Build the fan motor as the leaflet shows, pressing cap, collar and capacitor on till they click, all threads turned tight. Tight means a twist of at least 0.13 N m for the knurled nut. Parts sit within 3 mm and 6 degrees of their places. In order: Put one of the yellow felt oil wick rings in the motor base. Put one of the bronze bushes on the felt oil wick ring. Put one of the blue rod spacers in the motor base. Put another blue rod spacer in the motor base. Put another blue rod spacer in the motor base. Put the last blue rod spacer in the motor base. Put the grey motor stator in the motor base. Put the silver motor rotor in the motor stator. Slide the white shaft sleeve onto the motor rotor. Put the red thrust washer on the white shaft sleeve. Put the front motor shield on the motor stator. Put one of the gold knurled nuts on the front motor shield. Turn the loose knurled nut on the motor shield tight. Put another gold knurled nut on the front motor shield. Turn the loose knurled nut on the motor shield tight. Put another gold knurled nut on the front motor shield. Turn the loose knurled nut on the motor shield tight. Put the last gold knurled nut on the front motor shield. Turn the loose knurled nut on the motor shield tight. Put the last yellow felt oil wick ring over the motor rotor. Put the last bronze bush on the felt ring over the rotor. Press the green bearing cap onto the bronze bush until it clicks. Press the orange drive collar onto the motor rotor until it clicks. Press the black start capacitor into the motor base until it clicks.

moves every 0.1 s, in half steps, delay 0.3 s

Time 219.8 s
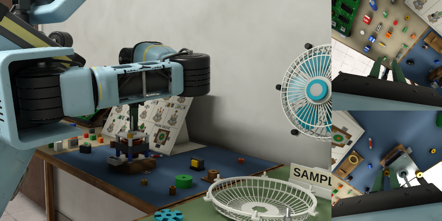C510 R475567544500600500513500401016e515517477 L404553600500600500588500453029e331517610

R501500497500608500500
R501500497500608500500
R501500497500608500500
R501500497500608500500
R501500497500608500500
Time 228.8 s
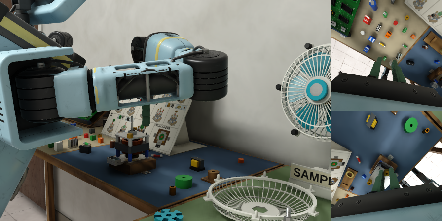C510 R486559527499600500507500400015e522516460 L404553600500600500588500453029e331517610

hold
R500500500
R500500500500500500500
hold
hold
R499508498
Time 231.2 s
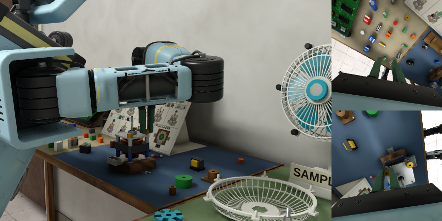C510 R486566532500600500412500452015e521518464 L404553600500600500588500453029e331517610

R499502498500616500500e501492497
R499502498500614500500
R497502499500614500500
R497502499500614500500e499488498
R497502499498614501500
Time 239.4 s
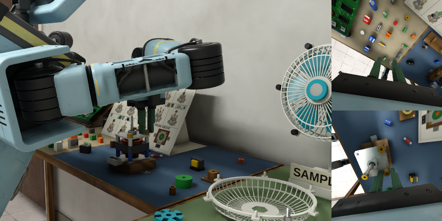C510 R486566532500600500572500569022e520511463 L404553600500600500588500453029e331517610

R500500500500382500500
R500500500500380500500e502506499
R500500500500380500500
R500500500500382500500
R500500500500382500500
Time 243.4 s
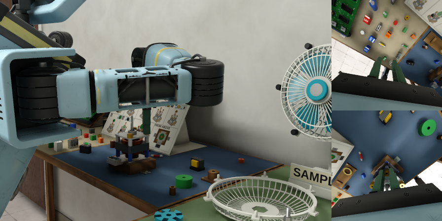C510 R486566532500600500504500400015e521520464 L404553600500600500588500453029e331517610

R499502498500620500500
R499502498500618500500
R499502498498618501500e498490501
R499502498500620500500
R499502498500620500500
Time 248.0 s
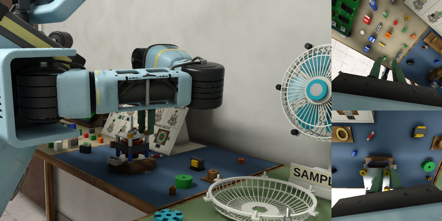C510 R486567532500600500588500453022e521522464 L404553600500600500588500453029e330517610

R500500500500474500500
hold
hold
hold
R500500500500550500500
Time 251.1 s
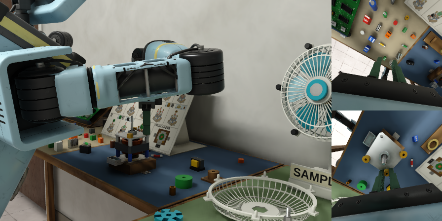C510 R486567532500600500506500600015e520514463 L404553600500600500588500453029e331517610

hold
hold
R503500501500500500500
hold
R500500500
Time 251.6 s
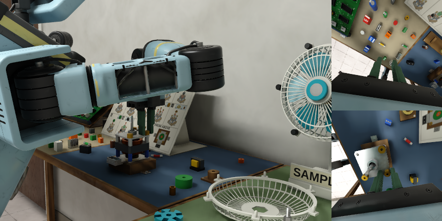C510 R486567532500600500572500569022e520512463 L404553600500600500588500453029e330517610

hold
hold
R500498500500450500500
R500498500500400500500
R500500500500384500500
R500502500500382500500e502506499
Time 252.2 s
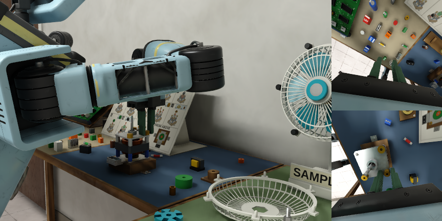C510 R486567532499600500569500572022e520513463 L404553600500600500588500453029e330517610

R500500500500380500500
R500500500500380500500
R500500500502382499500
R500500500502382499500e500502500
R500500500500382500500
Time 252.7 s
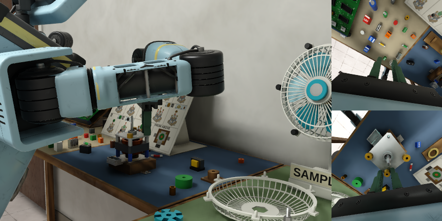C510 R486567532499600500468500595022e520515463 L404553600500600500588500453029e331518610

R500500500500380500500
R500502500500380500500
R500500500500382500500
R500500500500382500500e499504503
R500500500500380500500
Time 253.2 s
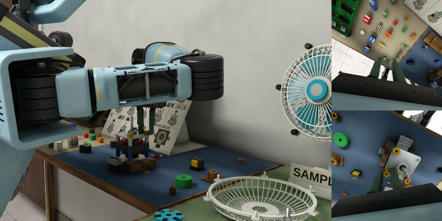C510 R486567532499600500401500513022e521517463 L404553600500600500588500453029e331517610

R500500500500380500500
R500500500500382500500
R500500500500382500500e500502500
R500500500500382500500
R500500500500380500500
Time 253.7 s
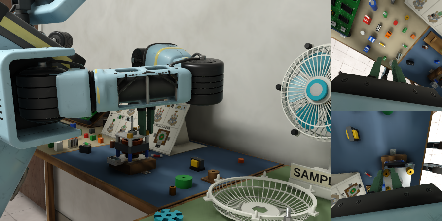C510 R486567532500600500445500417022e521520464 L404553600500600500588500453029e331517610

R500500500500380500500
R500500500500382500500e500502500
R500500500500382500500
R500500500500382500500
R500500500500380500500
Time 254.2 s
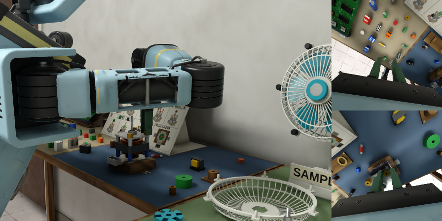C510 R486567532500600500551500414022e521521464 L404553600500600500588500453029e330517610

R500500500500380500500e500502500
R500500500500390500478
R500500500500432500500
R500500500500474500500
hold
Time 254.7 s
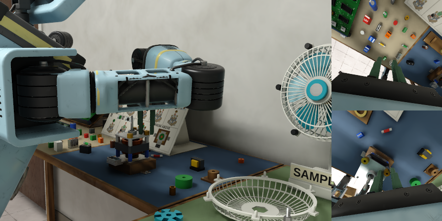C510 R486567532500600500600500507022e521522464 L404553600500600500588500453029e330517610

hold
hold
R498500501500550500500
R498500501500600500500
R500500500500618500500e500492500
R500500500500618500500
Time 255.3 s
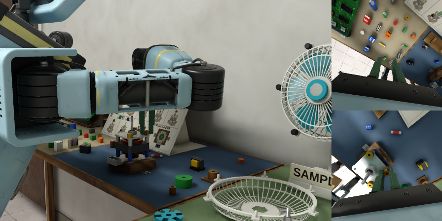C510 R486567532500600500596500527015e521523464 L404553600500600500588500453029e330517610

R499500498500618500500
R500500500501618502500
R500500500501620502500e498490501
R500500500500620500500
R500500500500618500500
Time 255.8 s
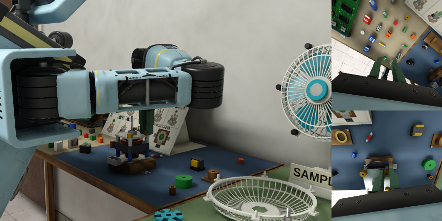C510 R486567532500600500573500432015e521522464 L404553600500600500588500453029e330517610

R500500500500618500500
R499500498500620500500e501492497
R499500498500620500500
R499500498500618500500
R499500498501618502500e498490501
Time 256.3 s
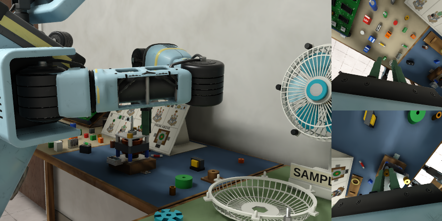C510 R486567532500600500471500404015e521520464 L404553600500600500588500453029e330517610

R499500498500618500500
R499500498500618500500
R499500498500620500500
R499500498500620500500
R497500499500618500500e498488501
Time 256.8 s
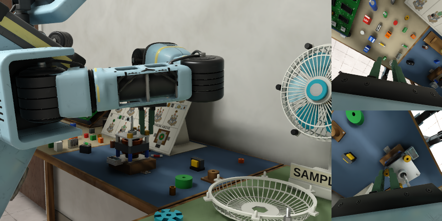C510 R486567532500600500401500484015e521518463 L404553600500600500588500453029e331517610

R497500499498618501500
R497500499499618503500
R499500498500620500500
R500500500500620500500e499484498
R500500500500614500510
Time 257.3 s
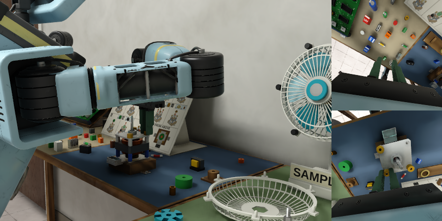C510 R486567532500600500442500581015e520516463 L404553600500600500588500453029e331517610

R500500500500574500506
hold
hold
hold
hold
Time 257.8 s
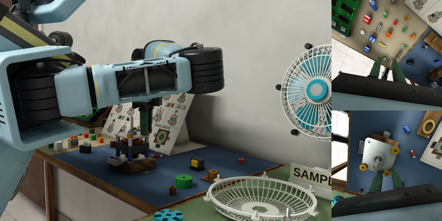C510 R486567532500600500533500594022e520513463 L404553600500600500588500453029e330517610

R500500500500458500500
R500500500500422500492
R500500500500442500500
R502500499500478500500
R500500500500496500493
hold
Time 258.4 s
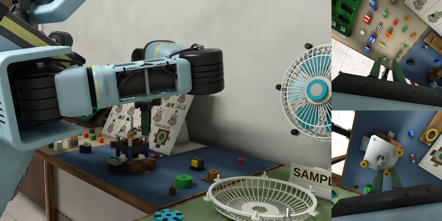C510 R486567532500600500507500600020e520514463 L404553600500600500588500453029e330517610

R500500500500502500493
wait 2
R500500500500524500500
R500500500500544500500
R500500500500534500500
hold
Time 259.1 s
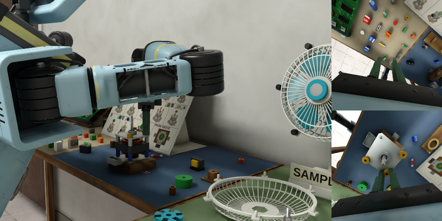C510 R486567532500600500497500600015e520515463 L404553600500600500588500453029e330517610

hold
R502500499500534500500
R502500499500566500500e498490501
R500500500500578500500
R499500498500574500500
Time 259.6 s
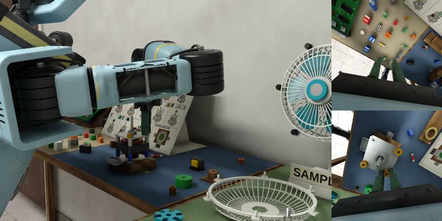C510 R486567532500600500518500598016e520515463 L404553600500600500588500453029e330517610

R499500498500546500500
R499500498498518501500
hold
hold
R499500498500500500510
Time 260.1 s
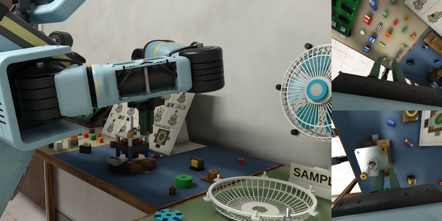C510 R486567532500600500568500573015e520513463 L404553600500600500588500453029e330517610

R499500498500500500507
hold
hold
hold
hold
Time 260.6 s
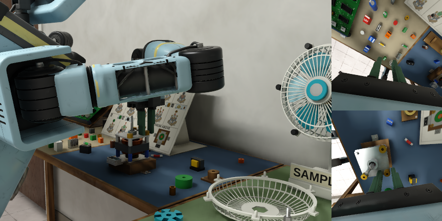C510 R486567532500600500569500572022e520513463 L404553600500600500588500453029e330517610

R500470500 L519516517500504500500
R500440500 L537532534500508500500
R503422496500490500500 L552546549500512500500
R506422490500476500500 L563554556500514500500
R512444477500450500500 L568558561500514500500
R519476464500422500500e508496466 L569558562502514499500
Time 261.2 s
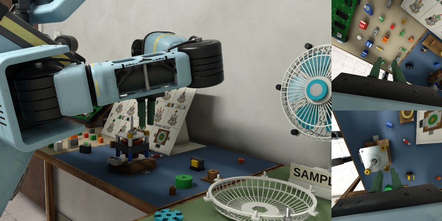C510 R486559532500600500569500573022e520510463 L409557605500600499586500449029e334518611

R522496458498406501500 L568558561502514499500
R524502457500402500500 L564556558502514499500
R524506457500402500500 L551544547502512499500
R521506456500402500500 L536530532502508499500
R521506456500402500500 L518514515
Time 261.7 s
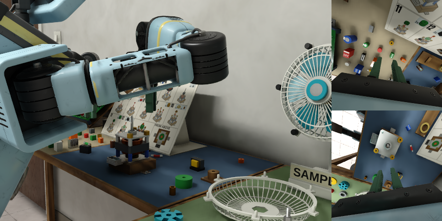C510 R490549524500600500513500599022e521506456 L428573622500600499579500439029e350523615

R523504455500400500500e506514453 L505504504
R522504458500400500500
R522504458499402498500
R524504457499402498500
R523506455500400500500
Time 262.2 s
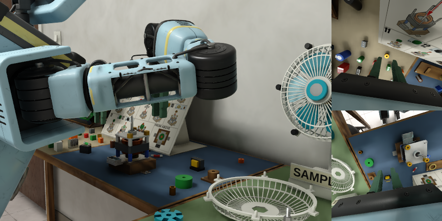C510 R497550512499600500428499570022e524513443 L434578628500600500576500435029e359526615

R521504456500400500500e498510451
R522504458500402500500 L500500500
R522504458500402500500
R524506457500400500500
R524504457500400500500
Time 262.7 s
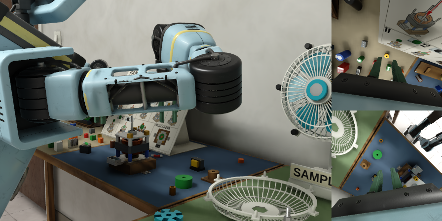C510 R503551500500600500401500484022e524517430 L434578628500600500576500435029e358526615

R521504456498402501500
R521504456499402498500e488506454
R522506458500400500500e486504450
R522504458500402500500e485502451
R522504461500408500500
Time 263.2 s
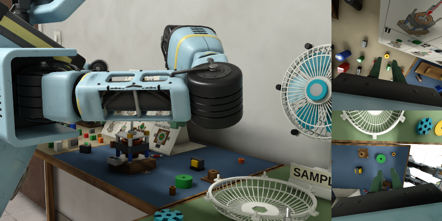C510 R509552489499600500453500412022e522521418 L434578628500600500576500435029e358526615

R517504468499426498500
R512502477499448498500
R507500487500472500500
hold
hold
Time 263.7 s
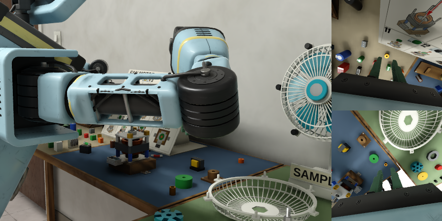C510 R514554478500600500531500405022e518523406 L434578628500600500576500435029e358526615

hold
L500518496
L499538494
L497552495e500512500
L499552498
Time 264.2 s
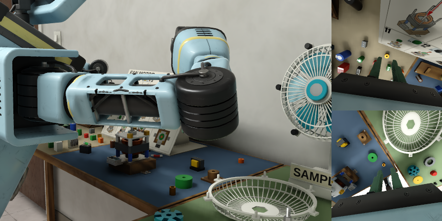C510 R515553477500600500538500407022e518523404 L434578628500600500576500435029e358526615

L500542500
L500532500
L500516500
hold
hold
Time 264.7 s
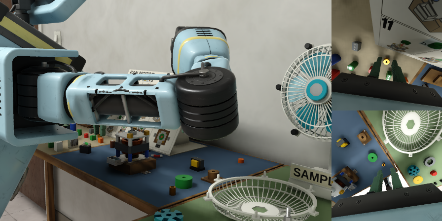C510 R515553477500600500538500407022e518523404 L434591627500600500576500435029e358530615

L500500500500500500471
hold
hold
hold
hold
hold
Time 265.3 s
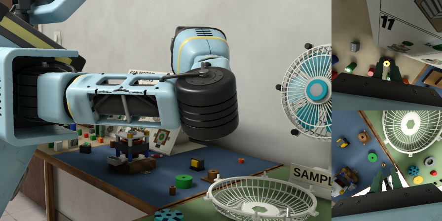C510 R515553477500600500538500407022e518523404 L434592627500600500576500435015e358531615

L500470500
L501440497500498500500
R500500500 L506422485500486500500
L510422469500470500500
L519440444500446500500
L525462422500426500500
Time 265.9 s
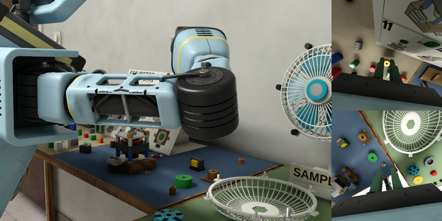C510 R515553478500600500538500407022e518523404 L434586627500600500576500435015e358528615

L529472413500416500500e533480498
L531472412499414498500
L529472413499414498500
L528474411497414499500
L529472413500414500500
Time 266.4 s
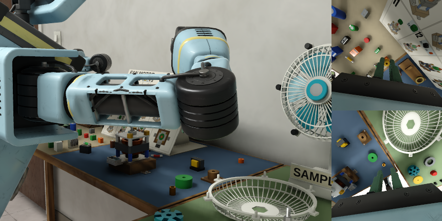C510 R515553478500600500538500407022e518523404 L439571610500600501599500484015e363523615

L531474412500414500500e555474488
Re501502502 L530474410499414498500e552444483
L530472410499412498500e554438477
L530470410499410498500e560448472
L531472407497410499500
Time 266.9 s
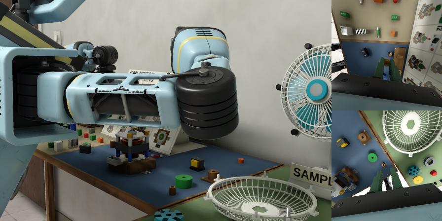C510 R515554478500600500538500407022e518523404 L447564586500600501580500559015e376518613

L529472408497410499500
L531470407499408498500
L532470405500406500500e564456451
L531470403500406500500e564450442
L530472406500408500500e557454441
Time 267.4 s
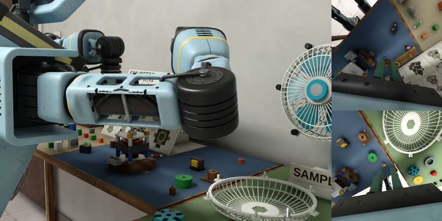C510 R515554478500600500538500407022e518523404 L455556562500600500510500599015e391505605

L526480419497422499500e546464447
L518496446497446499500
L510516472499470498500
L503542489500488500500
L499558498
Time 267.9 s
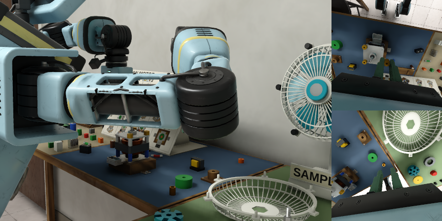C510 R515553477500600500538500407022e518523404 L463549537500600500434500575015e408493590

L500556500
L500540500
L500520500
hold
hold
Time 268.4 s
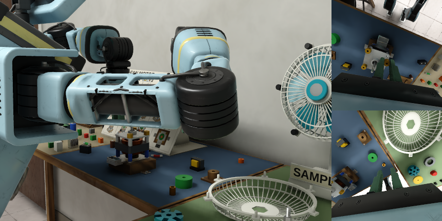C510 R515554478500600500538500407022e518523404 L464560533500600500424500565015e412497588

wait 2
L497506502
L494510501
L496514500
L500514500
L500510500
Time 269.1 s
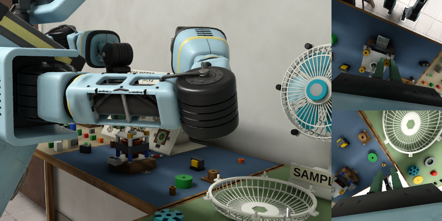C510 R515554477500600500538500407022e518523404 L464563533500600500424500565015e412498589

hold
hold
hold
L501500502500546500500
L501500502502594499500
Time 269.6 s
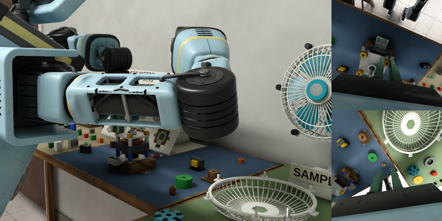C510 R515554477500600500538500407022e518523404 L463566533500600500424500565015e412500589

L501500502502610499500
L499500503500612500500
L499500503500612500500e500514504
L498500501500612500500
L500500500500612500500
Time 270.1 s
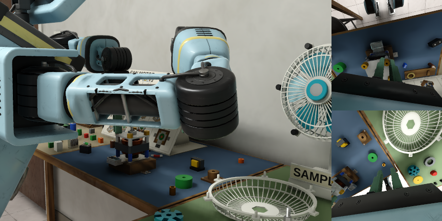C510 R515554477500600500538500407022e518523404 L463566533500600500479500598015e412503590

L500500500502612499500
L498500501502612499500
L498500501501612502500
L498500501501612502500e501510502
L498500501502614499500
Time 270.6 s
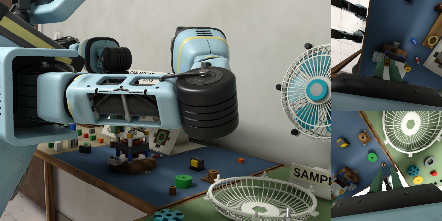C510 R515554478500600500538500407022e518523404 L463566533501600500575500566015e413508591

L498500501502614499500
L498500501501612502500
L498500501501612502500
L498500501500612500500
L498500501500612500500e502506499
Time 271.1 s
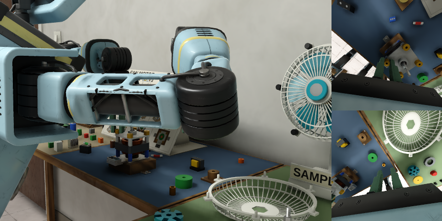C510 R515554477500600500538500407022e518523404 L463566533500600500595500467015e413512592

L498500501502612499500
L498500501502614499500
L498500501501614502500
L498500501501612502500
L498500501500604500510
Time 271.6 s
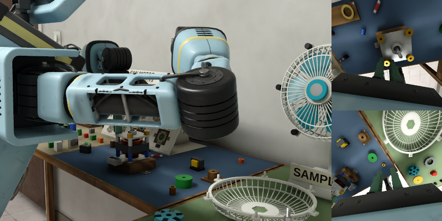C510 R515554477500600500538500407022e518523404 L464566533501600500519500402015e414515592

L498500501500566500507
L498500501502524499500
hold
hold
hold
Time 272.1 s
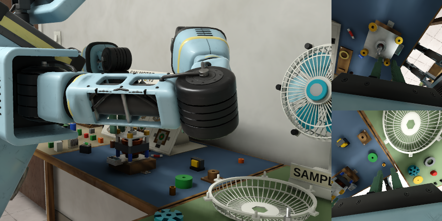C510 R515553478500600500538500407022e518523404 L463566533500600500441500419022e414519592

hold
L500500500500452500500e498492501
L500500500498402501500
L500500500498384501500e501486497
L500500500500384500500
L500498500500384500500
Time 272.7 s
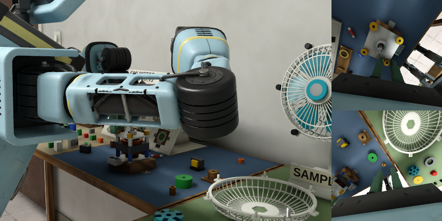C510 R515553478500600500538500407022e518523404 L463566533501600500452501412022e414518592

L500498500500382500500
L500500500500382500500e499484498
L500500500499384498500
L500500500499384498500
L500500500498382501500e500486500
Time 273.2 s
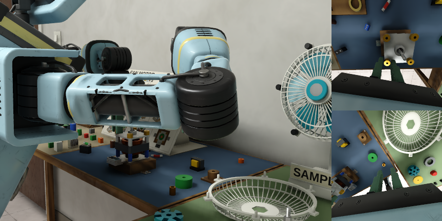C510 R515553478500600500538500407022e518523404 L463565533500600501556500417022e414515592

L500498500498382501500
L500498500500384500500
L500500500500384500500e498480497
L500500500499384498500
L500498500499382498500
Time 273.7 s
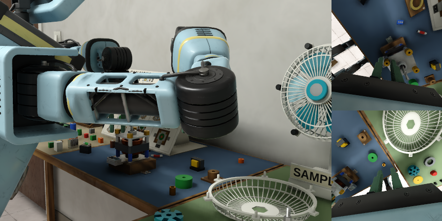C510 R515554478500600500538500407022e518522404 L463565533500600500599500512022e413511592

L500498500500382500500
L500500500500384500500e499478494
L502498499500384500500
L500498500500384500500
L500498500500382500500
